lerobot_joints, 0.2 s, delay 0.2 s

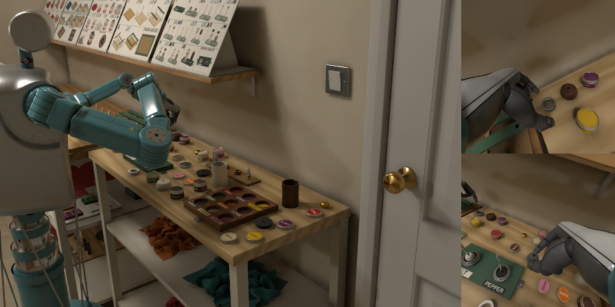R joints 68 41 -50 125 53 -85 78, 487 -91 181, -5 43 -90, 100 0 -5, 9, tips 15 30 124, 15 63 125, 6 45 63. L joints 56 36 -19 68 59 -70 10, 655 326 83, -1 -39 -92, -100 0 1, 42, tips 15 -7 124, 15 -86 125, 6 -43 74. Torso joints 266. Base. Camera -211 -1596 656, 51 79 -34, 83 -55 -4
{"right_j1.pos": 67.6, "right_j2.pos": 40.7, "right_j3.pos": -50.2, "right_j4.pos": 125.3, "right_j5.pos": 53.0, "right_j6.pos": -84.8, "right_j7.pos": 77.7, "right_grip.pos": 10, "right_thumb_x.pos": 15.1, "right_thumb_y.pos": 29.6, "right_thumb_z.pos": 124.0, "right_index_x.pos": 15.2, "right_index_y.pos": 62.5, "right_index_z.pos": 125.4, "right_middle_x.pos": 6.2, "right_middle_y.pos": 45.3, "right_middle_z.pos": 62.8, "left_j1.pos": 56.2, "left_j2.pos": 35.6, "left_j3.pos": -19.5, "left_j4.pos": 68.2, "left_j5.pos": 58.6, "left_j6.pos": -69.6, "left_j7.pos": 9.6, "left_grip.pos": 44, "left_thumb_x.pos": 14.7, "left_thumb_y.pos": -7.2, "left_thumb_z.pos": 124.4, "left_index_x.pos": 15.3, "left_index_y.pos": -86.0, "left_index_z.pos": 125.4, "left_middle_x.pos": 6.3, "left_middle_y.pos": -43.1, "left_middle_z.pos": 74.4, "t1.pos": 265.5, "forward.pos": 0.0, "left.pos": 0.0, "turn_left.pos": 0.0}

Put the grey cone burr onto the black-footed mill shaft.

{"right_j1.pos": 69.9, "right_j2.pos": 28.4, "right_j3.pos": -56.2, "right_j4.pos": 125.2, "right_j5.pos": 45.3, "right_j6.pos": -91.5, "right_j7.pos": 86.4, "right_grip.pos": 0, "right_thumb_x.pos": 16.6, "right_thumb_y.pos": 40.7, "right_thumb_z.pos": 121.4, "right_index_x.pos": 16.7, "right_index_y.pos": 52.0, "right_index_z.pos": 121.9, "right_middle_x.pos": 6.1, "right_middle_y.pos": 44.5, "right_middle_z.pos": 63.4, "left_j1.pos": 56.2, "left_j2.pos": 35.6, "left_j3.pos": -19.4, "left_j4.pos": 68.3, "left_j5.pos": 58.6, "left_j6.pos": -69.6, "left_j7.pos": 9.7, "left_grip.pos": 44, "left_thumb_x.pos": 14.6, "left_thumb_y.pos": -7.3, "left_thumb_z.pos": 124.4, "left_index_x.pos": 14.8, "left_index_y.pos": -86.2, "left_index_z.pos": 125.4, "left_middle_x.pos": 6.3, "left_middle_y.pos": -43.1, "left_middle_z.pos": 74.5, "t1.pos": 265.5, "forward.pos": 0.0, "left.pos": 0.0, "turn_left.pos": 0.0}
